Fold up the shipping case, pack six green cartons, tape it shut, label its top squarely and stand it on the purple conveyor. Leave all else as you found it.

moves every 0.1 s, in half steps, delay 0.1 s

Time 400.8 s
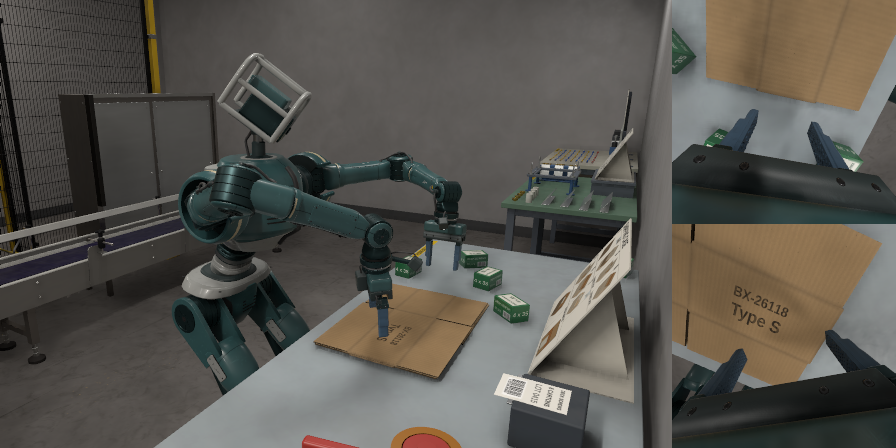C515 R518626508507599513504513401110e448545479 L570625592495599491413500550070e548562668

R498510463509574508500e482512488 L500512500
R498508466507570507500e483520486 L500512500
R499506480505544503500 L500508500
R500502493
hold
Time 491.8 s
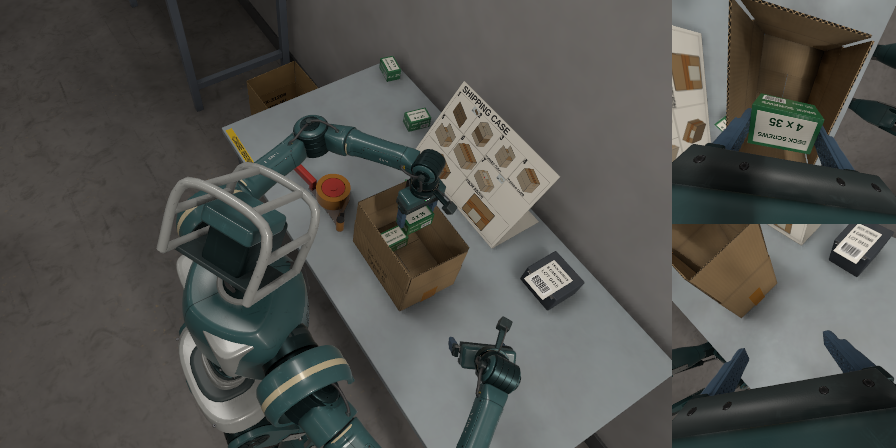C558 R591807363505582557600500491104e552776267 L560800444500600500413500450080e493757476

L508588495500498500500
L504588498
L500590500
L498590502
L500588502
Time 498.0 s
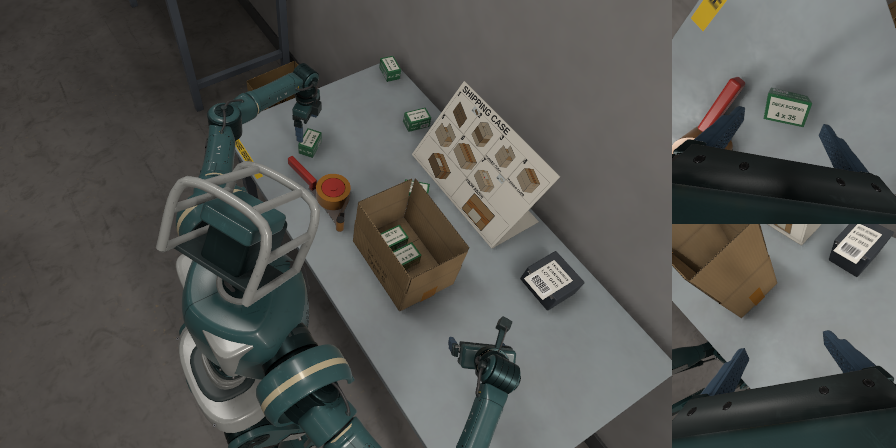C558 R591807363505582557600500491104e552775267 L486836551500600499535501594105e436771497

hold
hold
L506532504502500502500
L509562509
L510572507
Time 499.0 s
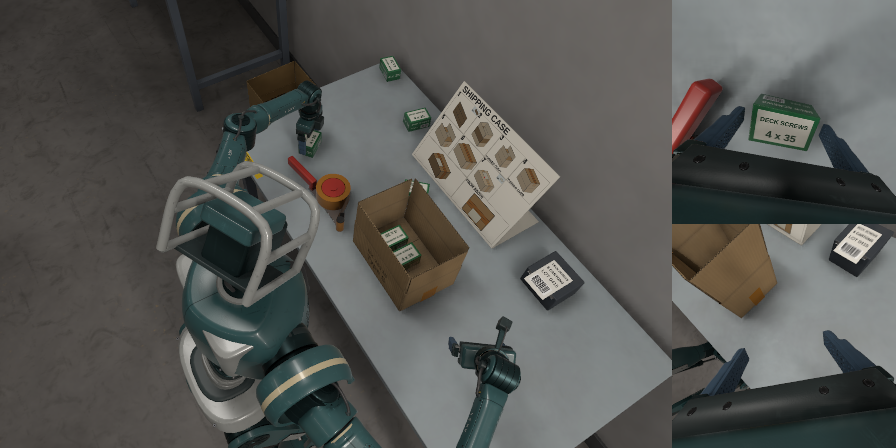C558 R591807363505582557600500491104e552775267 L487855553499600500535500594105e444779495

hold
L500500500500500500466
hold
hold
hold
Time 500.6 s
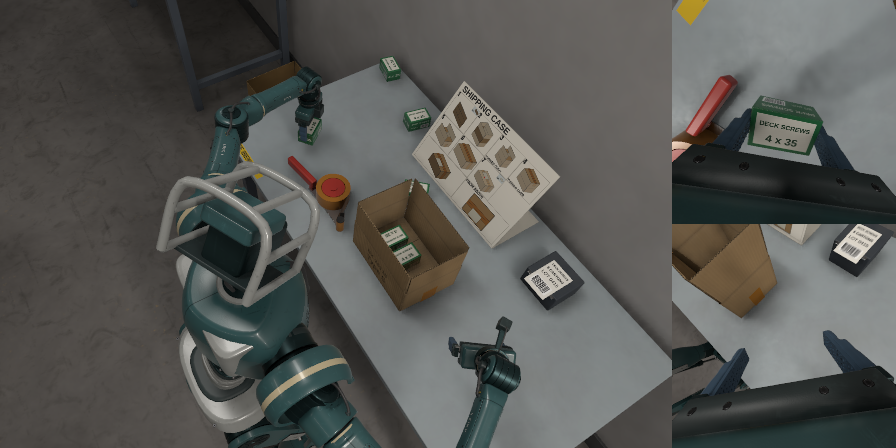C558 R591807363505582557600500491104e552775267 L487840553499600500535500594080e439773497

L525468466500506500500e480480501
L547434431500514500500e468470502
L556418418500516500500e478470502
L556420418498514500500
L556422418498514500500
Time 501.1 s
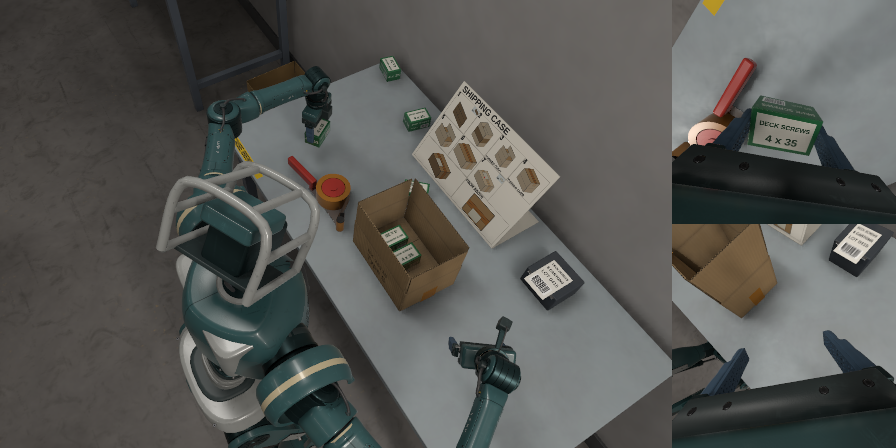C558 R591807363505582557600500491104e552775267 L495829541499600501543500590080e435768497

L556418418500516500500
L556418418500516500500
L558422418498514500500
L560432414498514500500
L565442407500516500500
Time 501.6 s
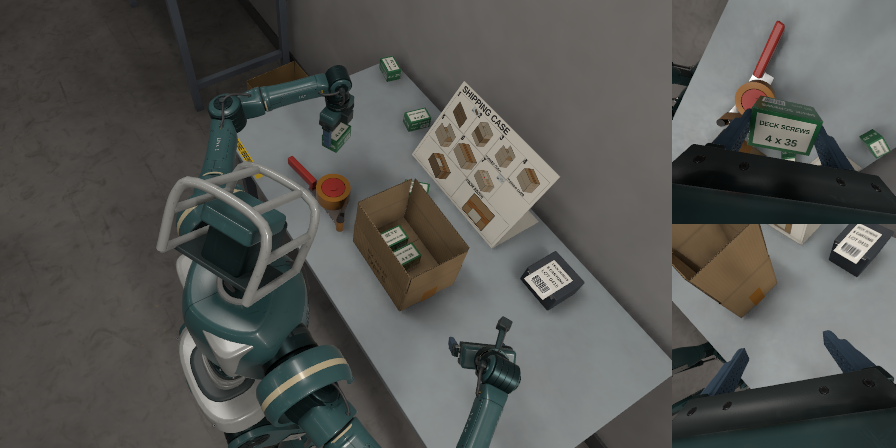C558 R591807363505582557600500491104e552775267 L511806517500600500556500583080e441762497

L567460403500516500500
L570478399498516500500e563488493
L570490397498516500500e565492491
L570496397500516500500e573494485
L572500397500514498500
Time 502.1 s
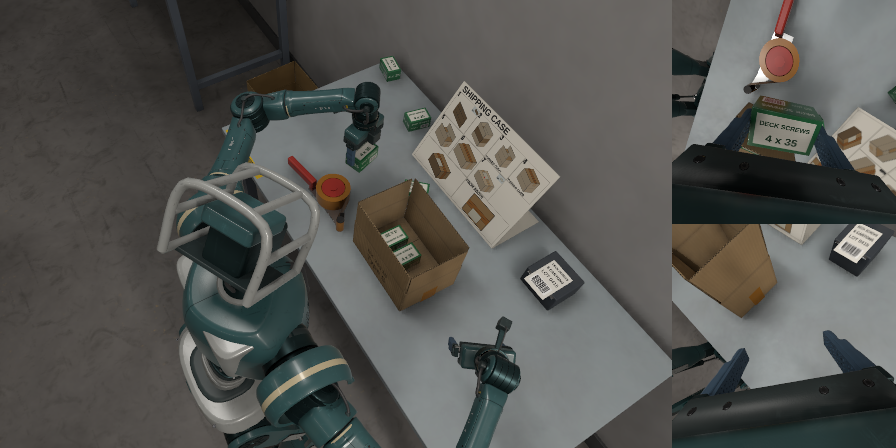C558 R591807363505582557600500491104e552776267 L527798492499600500566500575080e455760496

L572502397500514498500
L570498397500516500500
L570498397500516500500
L570500395500514500500
L570500397500514500500
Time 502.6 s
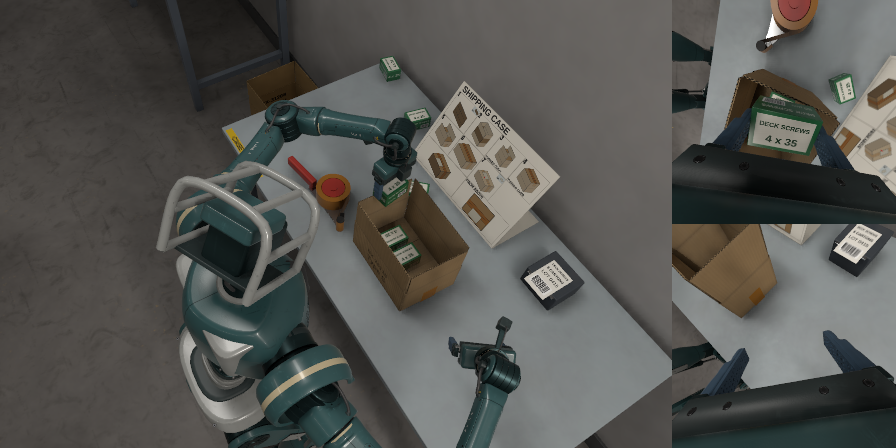C558 R591807363505582557600500491104e552775267 L546798464499600501577500564080e478759487

L570498397500516498500
L570498397500516498500
L565500405500514498500
L556500418498512500500
L532500452
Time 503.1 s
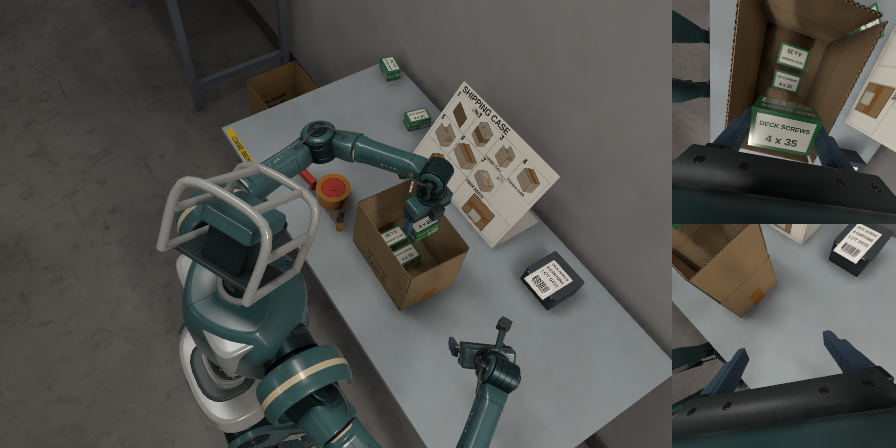C558 R591807363505582557600500491104e552775267 L566799433499600501585500552080e502757465

L509498485500502498500
L500498502
hold
hold
hold
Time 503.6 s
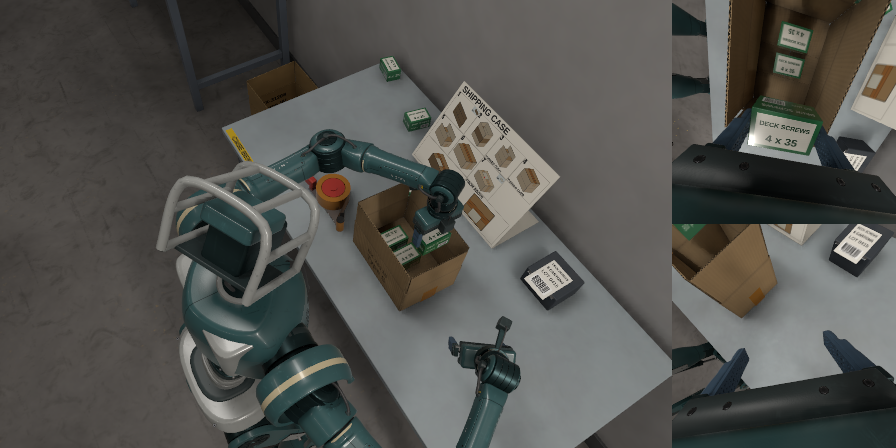C558 R591807363505582557600500491104e552775267 L569799429500600500586500551080e503757464

L498536502
L498574502
L498592502
L500588500
L500586498
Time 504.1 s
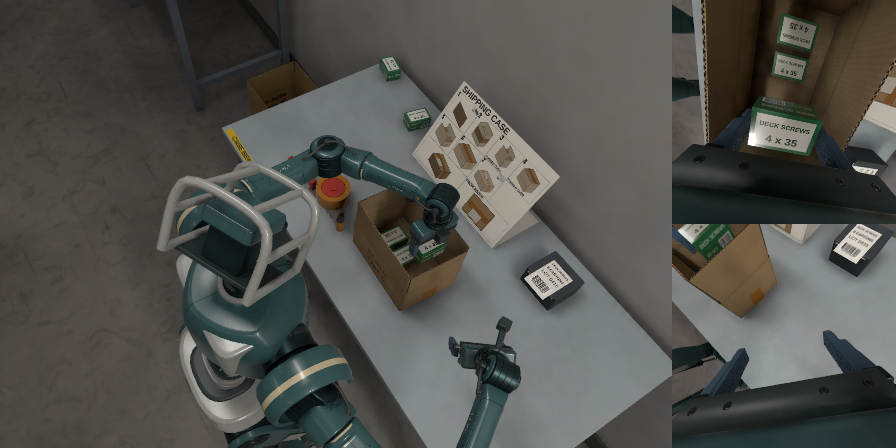C558 R591807363505582557600500491104e552775267 L568814430500600500586500551080e503763465

L500586498
L500588500
L500586502
L500584500
L500580500
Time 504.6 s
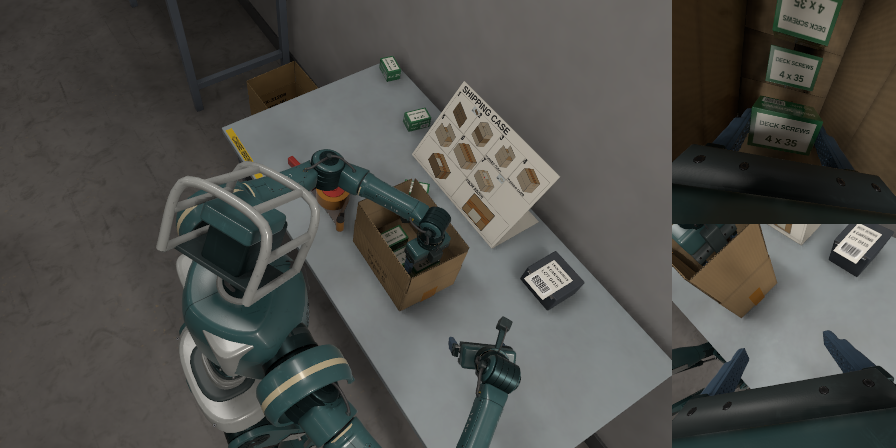C558 R591807363505582557600500491104e552775267 L568838430500600500586500551080e502775464

L500566500
L500550500
L500536500
L498526500
L500512500
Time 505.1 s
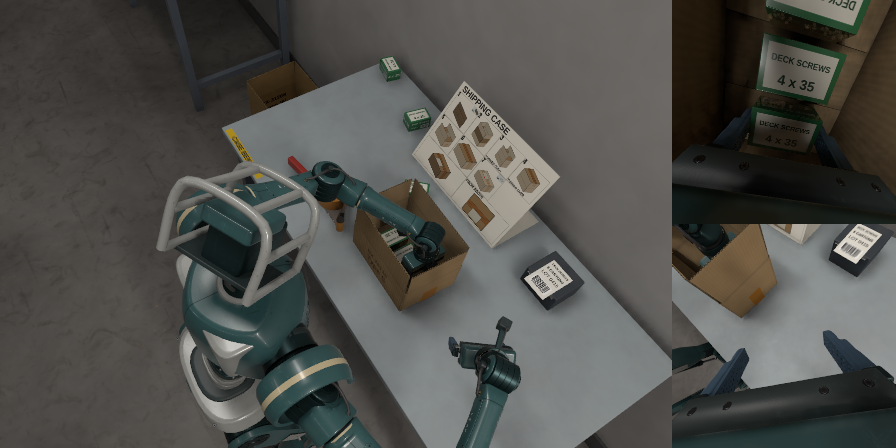C558 R591807363505582557600500491104e552775267 L568854429500600500586500551080e502784461

L500504500
hold
hold
L500504500500502500515
hold
hold
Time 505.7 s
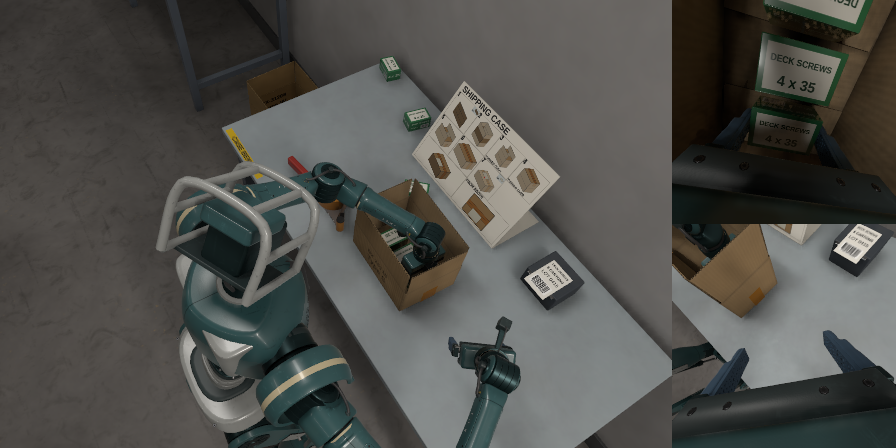C558 R591807363505582557600500491104e552775267 L568854429499600500586501550085e502784460

hold
hold
hold
L500474500
L500424500
L500388500
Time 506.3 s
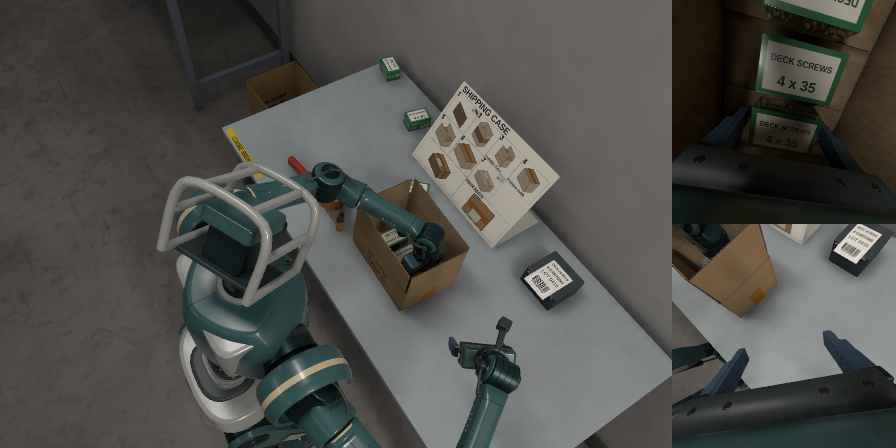C558 R591807363505582557600500491104e552775267 L568850429499600500587501550095e502781462

L500380500500498500500
L500380500
L500380498
L498380502500502500500
L495384508500506500500
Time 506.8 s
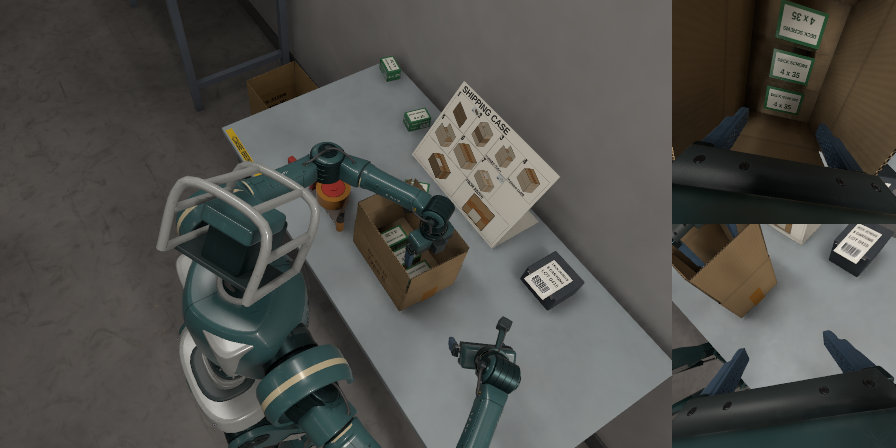C558 R591807363505582557600500491104e552775267 L568817430500600500586500551095e502765465

L480412531500520500500
L455456567500540498500
L437490592498556496510
L433500599498560496500
L433502597500562498500
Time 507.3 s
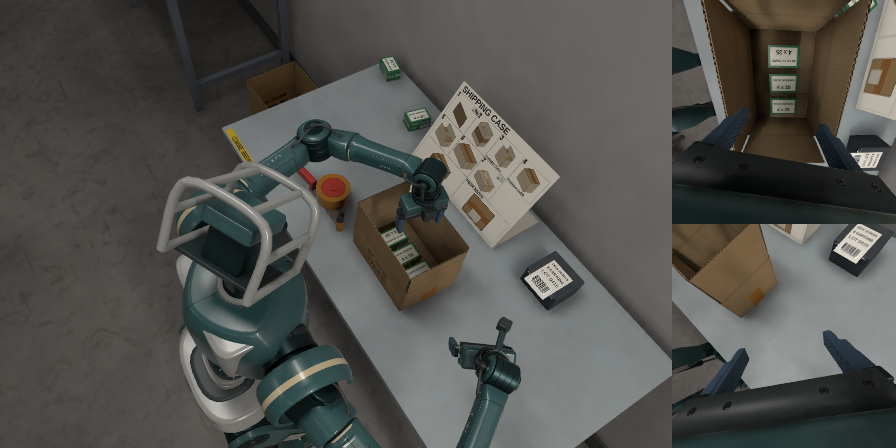C558 R591807363505582557600500491104e552775267 L560802442503600499597498525098e493760476

L433502597500562498500
L433500597500562496500
L431500599500560494500
L431500599502562494500
L433500597502562496500
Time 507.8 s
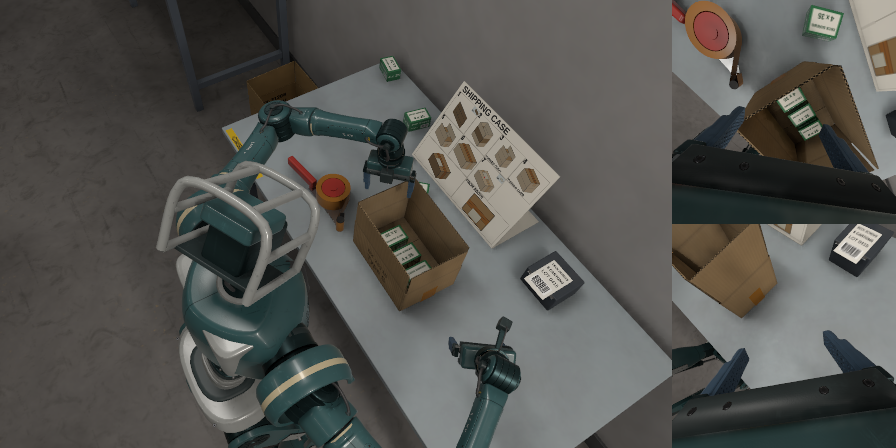C558 R591807363505582557600500491104e552775267 L540802472507600497592492463105e462762494

L435500597502562496500
L433502597502562494500
L433508597505562492500
L433518595505562492500
L437536590505562492500
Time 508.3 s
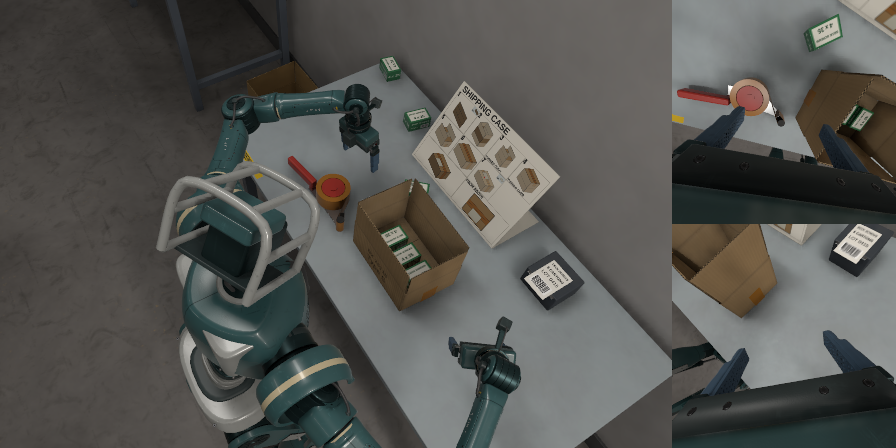C558 R591807363505582557600500491104e552775267 L524802496510599494561489421105e445763497

L442556584507562492500
L444568582509562493500
L444570580509562493500
L444570580507562492500
L446570580507560490500
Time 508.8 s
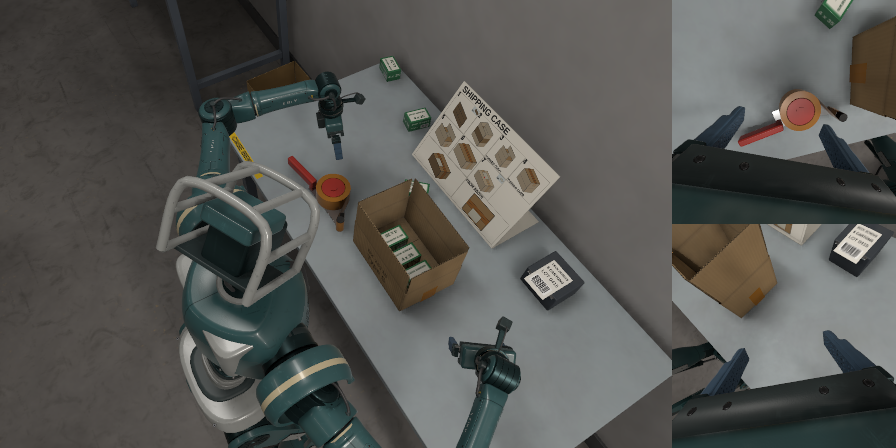C558 R591807363505582557600500491104e552775267 L508817520514599493507492401105e430767497

L446570578509560491500
L444568578509562491500
L458552559507548492500e508508501
L480526529504522496500
hold
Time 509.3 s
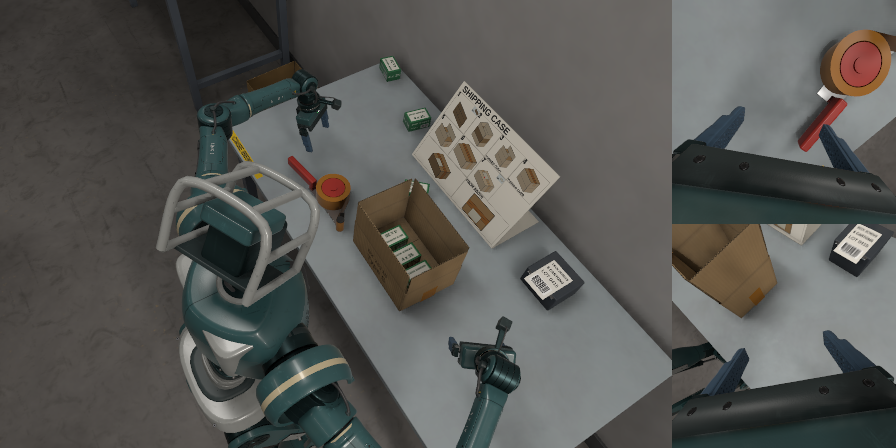C558 R591807363505582557600500491104e552775267 L494835540518598489455499411105e429771496

hold
hold
B500500499
B498502496
B496505492
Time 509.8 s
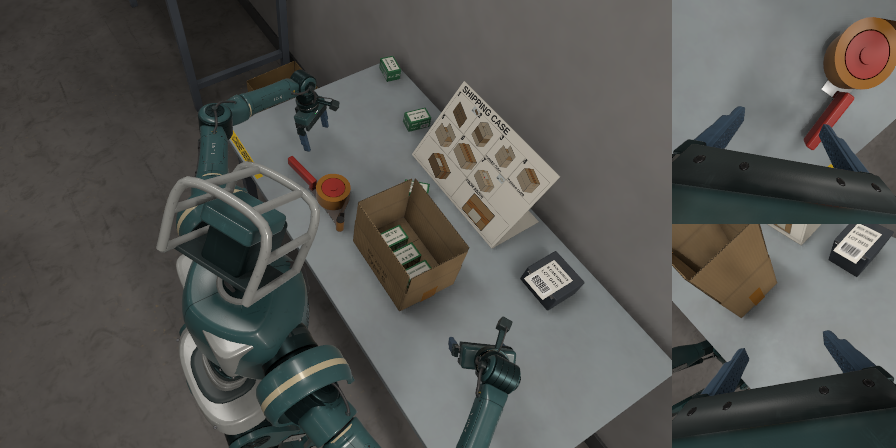C558 R591807363505582557600500491104e552775267 L494836541518598490453500412105e429770496

B494509488
B493512484
B491514481
B489516477
B487519473
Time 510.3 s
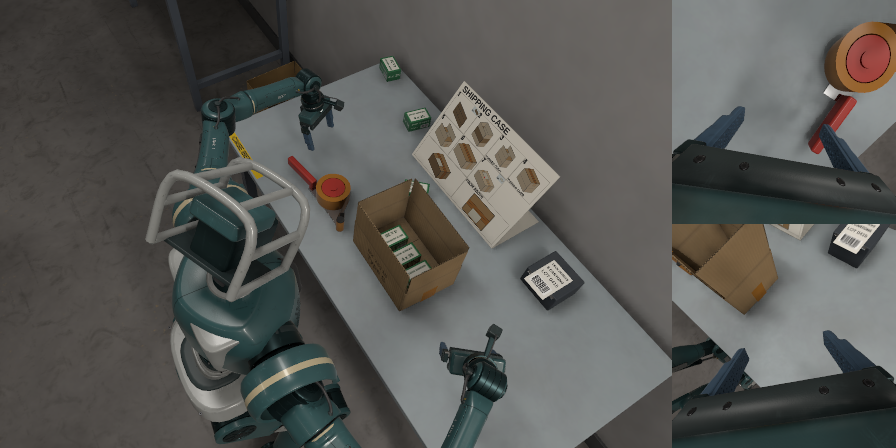C558 R584807359508582557599500485104e541775266 L498836542517598489448500415105e430770500

B485522469
B484524466
B483526462
B482528459
B480531457
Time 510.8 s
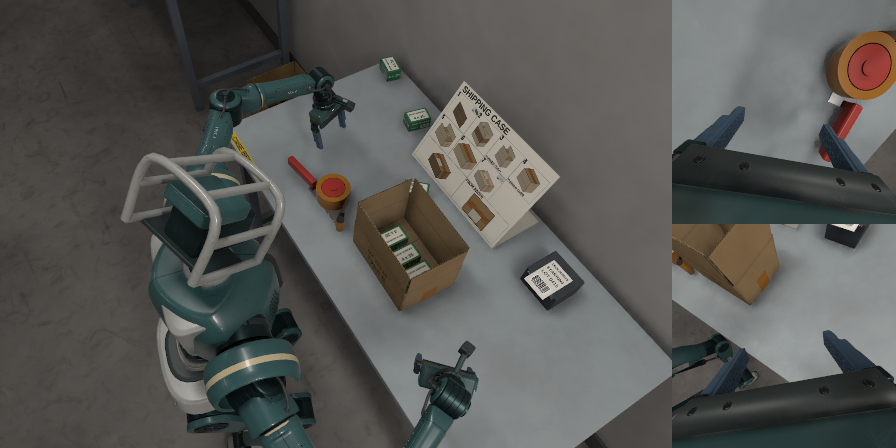C558 R569807350516582555596500473104e516775263 L507836542516598487437500422105e434770509

B479533455
B478534452
B477535449
B477537447
B476539446
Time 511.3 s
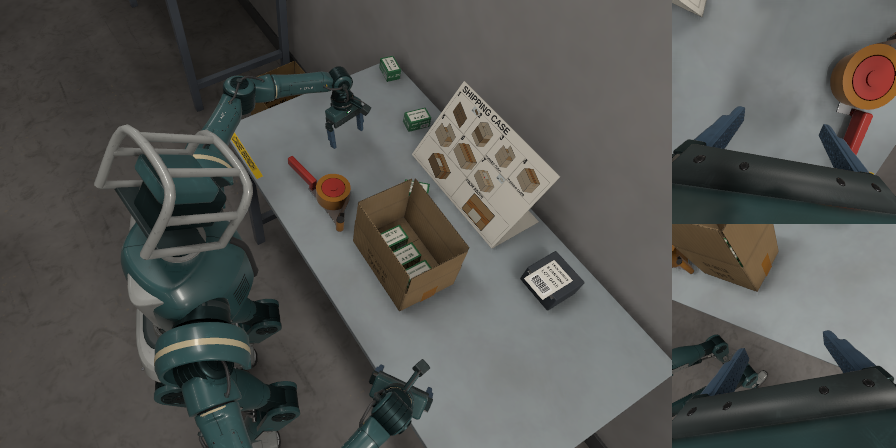C558 R546807340525582552590500456104e479775265 L519835541513598484424500435105e442770522

B475540445
B475540444
B475540443
B474541443
B474541442
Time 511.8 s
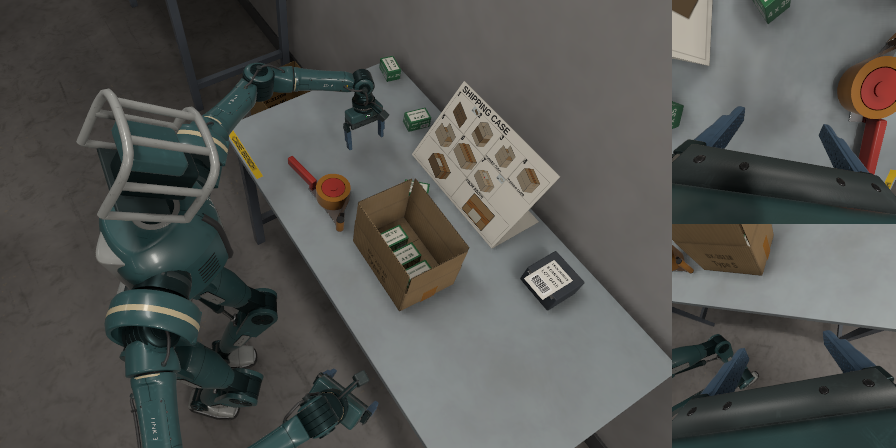C558 R517807336536582545578500438104e436775276 L533836538510598482412500452105e454770535

B474541442
B474541442
L500500500 B475541443
B475540444
B476539446
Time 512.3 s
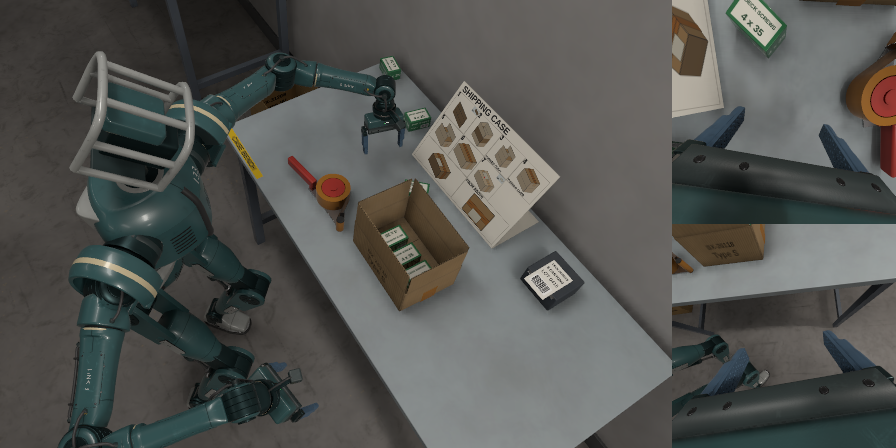C558 R484807338545582535561500421104e387775302 L548836530505598480403500475105e471770547

B476537448
B477536449
B478534451
B479533453
B480531456
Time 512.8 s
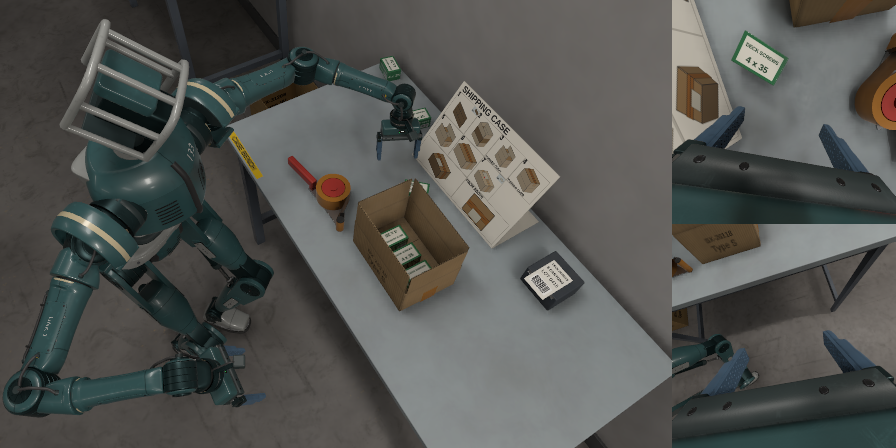C558 R461807344551582527546500411104e361775322 L557835522501598479400500492105e483770552

B481530458
B482527461
B483525465
B485522468
B487520471
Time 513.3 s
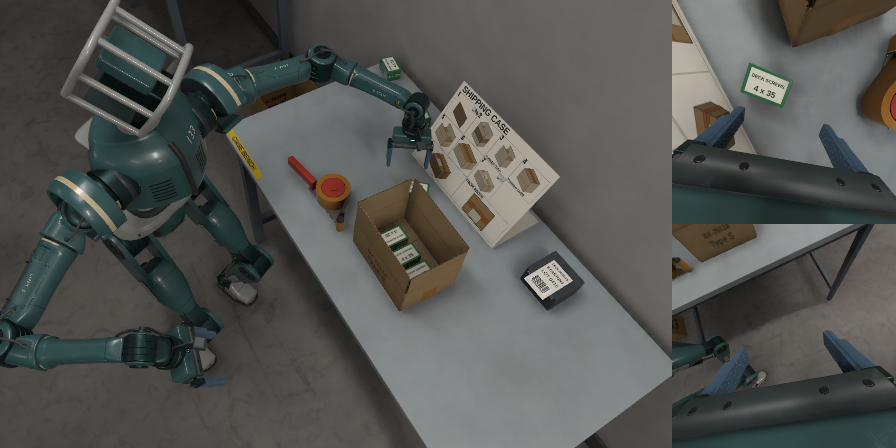C558 R440807354555582518532500405104e337775351 L564835514498598480400500508105e498770555

B489518475
B490515479
B491512483
B493509487
B496506490
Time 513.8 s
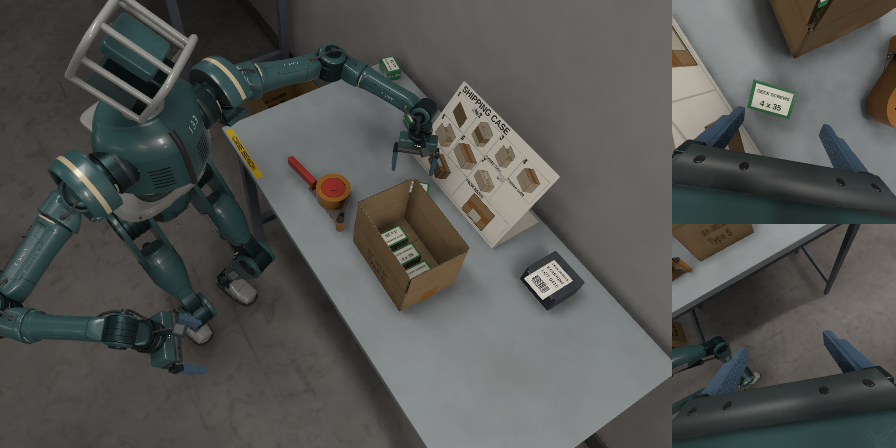C558 R432807359556582514525500403104e329775363 L567835510497598480401500515105e503770556

B498504494
hold
hold
hold
hold
L519500483500504500500
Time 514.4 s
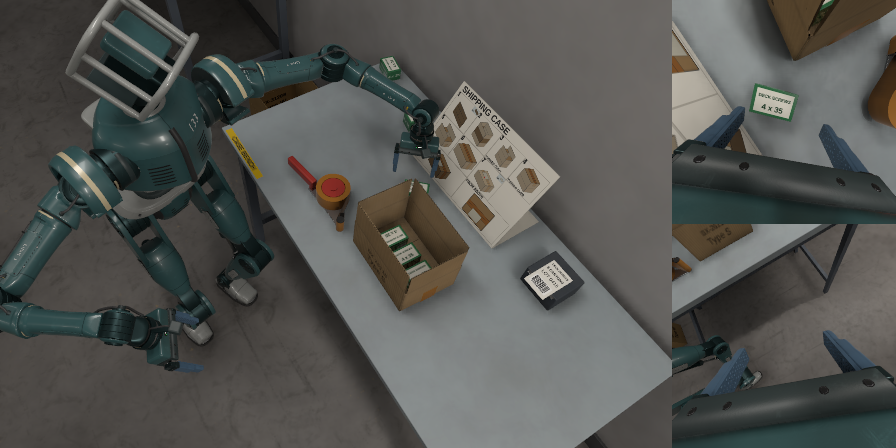C558 R431807360556582514523500403104e327775366 L568835509496598480401500516105e505770555

L534500470500508500500
L526500476
L509500493500502500500
hold
hold
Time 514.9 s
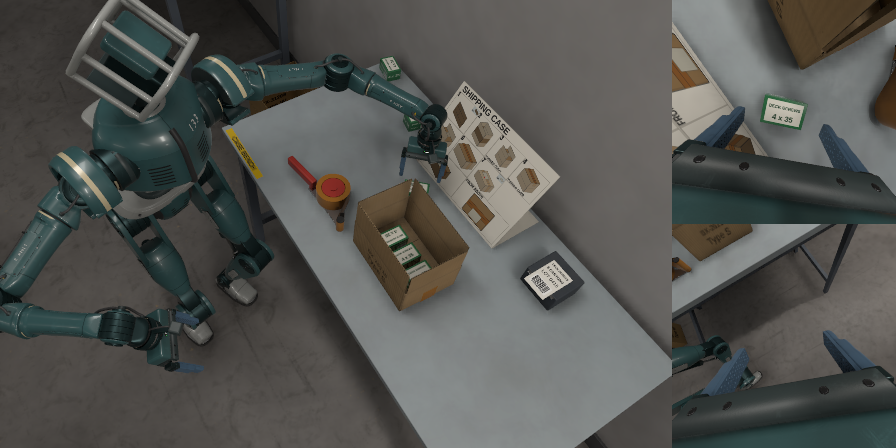C558 R431807360556582514523500403104e327775366 L573835505495598480402500520105e508772548

L500532496
L498562494500502500500
L498572494
L498566496
L498556498500500498500
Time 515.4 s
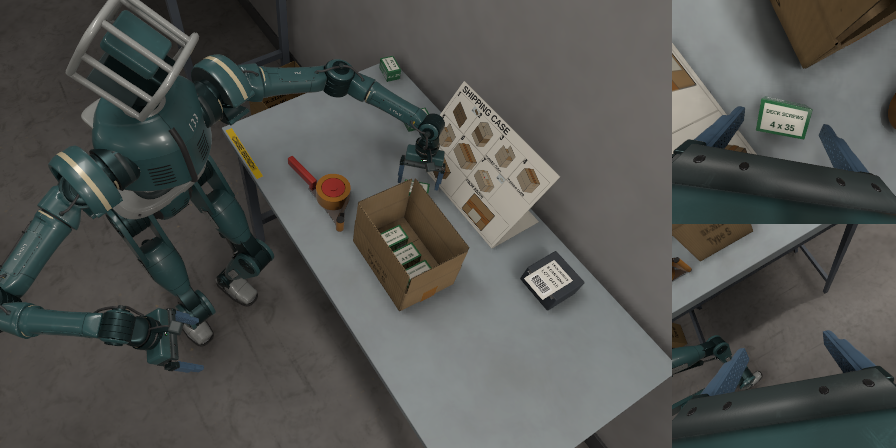C558 R431807360556582514523500403104e327775366 L572848503495598480402499521105e508777544

L500542498
L500524500
L500508500
hold
L500498500500500500466
